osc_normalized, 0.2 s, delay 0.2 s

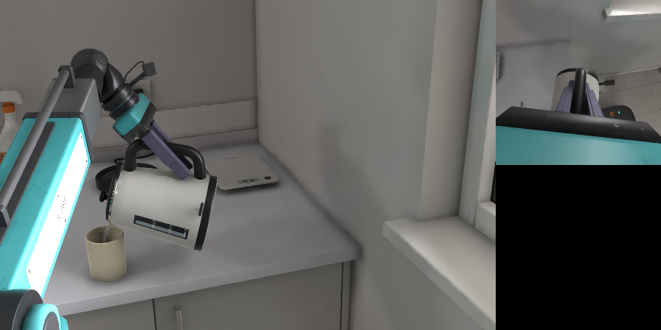R 408 516 242, 59 -19 -79, -32 -95 -1, 23. Camera 173 -689 756, 27 88 -38, 95 -30 -2

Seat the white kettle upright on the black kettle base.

[-0.007, 0.004, 0.011, -0.004, -0.012, 0.000, 0.98]
